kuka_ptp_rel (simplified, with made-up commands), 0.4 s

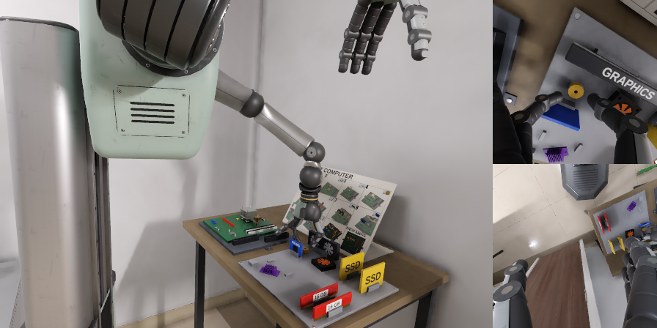R joints 157 31 -116 119 -74 55 82, 385 -143 574, 0 0 -100, 0 100 0, 126, tips 0 -75 145, 23 74 147, 0 74 147, -23 74 147. L joints 75 48 -110 85 -57 -8 -100, 509 333 46, 1 1 -100, 69 -73 0, 32, tips 0 26 145, 23 -100 131, 0 -24 147, -23 -101 131. Torso joints 902. Base. Camera 91 -561 482, 21 96 -18, 98 -20 5

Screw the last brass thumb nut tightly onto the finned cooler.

L: PTP_REL {A1 -1.99, A2 -1.60, A3 -0.40, A4 -3.39, A5 1.99, A6 0.93, A7 -1.93}
L: GRIP(32.9)
